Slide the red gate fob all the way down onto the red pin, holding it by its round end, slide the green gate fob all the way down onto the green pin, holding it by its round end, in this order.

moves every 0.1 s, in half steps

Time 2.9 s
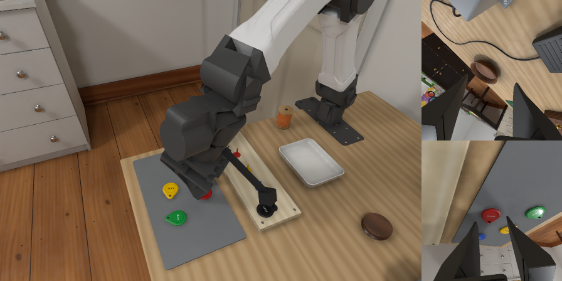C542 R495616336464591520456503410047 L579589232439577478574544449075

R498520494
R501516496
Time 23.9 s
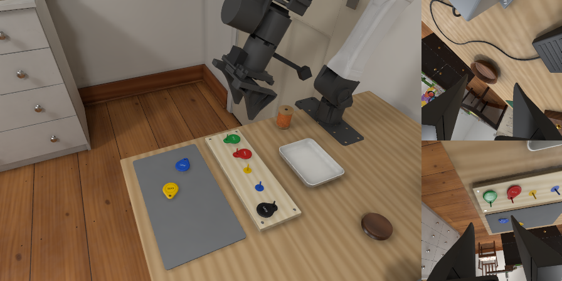C542 R518597374462591483542501409060 L579589232439577478574544449075

hold
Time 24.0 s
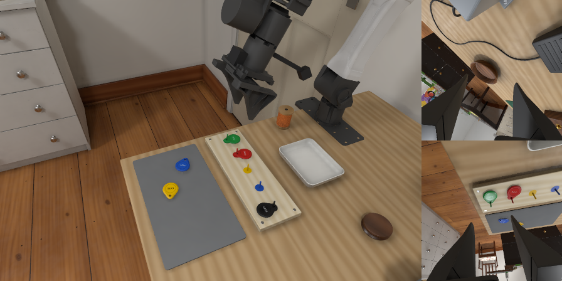C542 R518597374462591483542501409060 L579589232439577478574544449075

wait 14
R504498499
done
